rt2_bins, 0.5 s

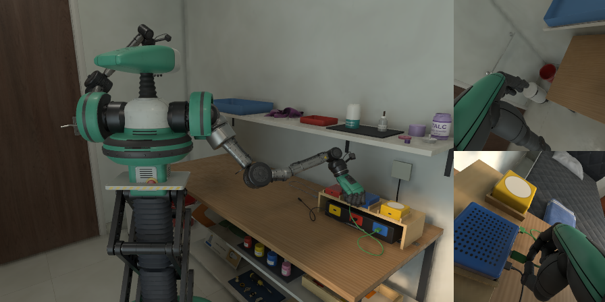R -8 -799 111, 10 -5 -99, -84 -54 -5, 0, tips 17 37 106, 19 52 108, 7 45 63, -10 43 56, -22 42 51. L 484 78 625, 0 0 -100, -100 0 0, 96, tips 15 12 123, 21 -106 124, 4 -106 125, -13 -107 122, -28 -104 102. Base. Camera -1097 -320 636, 97 2 -26, 2 -100 -1

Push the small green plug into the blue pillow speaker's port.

0 130 126 129 128 128 128 255 128 128 128 128 128 128 128 128 128 128 128 128 128 128 128 128 128 128 128 128 128 0 128 128 128 128 128 128 128 128 128 128 128 128 128 128 128 128 128 128
